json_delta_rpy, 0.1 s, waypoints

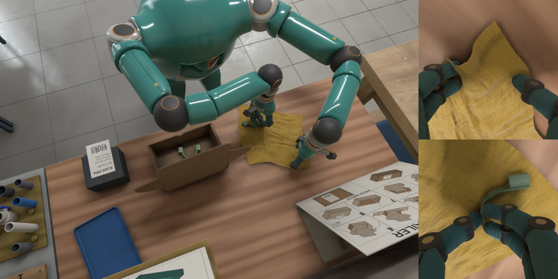R 410 132 812, 15 1 -99, -93 -35 -14, 0, tips 0 -14 147, 12 2 143, -12 2 144. L 571 212 797, -2 0 -100, 63 -78 -1, 57, tips 0 36 145, 12 -38 147, -12 -39 147. Base. Camera 715 -180 1646, -33 13 -93, 33 94 1

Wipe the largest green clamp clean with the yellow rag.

{"right": {"position": {"x": 36.9, "y": 10.6, "z": 1.8}, "rotation": {"roll": -0.5, "pitch": 0.7, "yaw": 0.0}, "thumb": {"thumb_x": 0.0, "thumb_y": 27.4, "thumb_z": -14.0}, "index": {"index_x": 0.0, "index_y": -10.0, "index_z": -5.8}, "middle": {"middle_x": 0.0, "middle_y": -10.3, "middle_z": -5.6}}, "left": {"position": {"x": 3.9, "y": 3.9, "z": -11.9}, "rotation": {"roll": -0.6, "pitch": -0.7, "yaw": 0.6}, "grip": 0.51, "thumb": {"thumb_x": 0.0, "thumb_y": 5.1, "thumb_z": 0.8}, "index": {"index_x": 0.0, "index_y": -2.0, "index_z": 1.5}, "middle": {"middle_x": 0.0, "middle_y": -1.7, "middle_z": 0.7}}, "base": {"forward": -0.6, "left": 0.1, "turn_left": 0.0}}
